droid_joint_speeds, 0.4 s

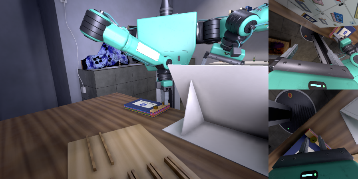R joints 95 2 -123 135 -112 64 22, 247 -3 52, 1 1 -100, 90 43 1, 34. L joints 100 63 -104 132 118 -81 49, 343 218 206, -40 -23 -89, -20 -92 33, 110. Torso joints 596. Base. Camera 1034 52 312, -94 -27 -23, -26 96 -7

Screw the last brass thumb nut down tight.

[0.05, -0.04, -0.03, 0.00, 0.00, -0.05, -0.37, 0.81, 0.00, 0.00, 0.00, 0.00, 0.00, 0.00, 0.00, 0.00, 0.000, 0.000, 0.000, 0.000]
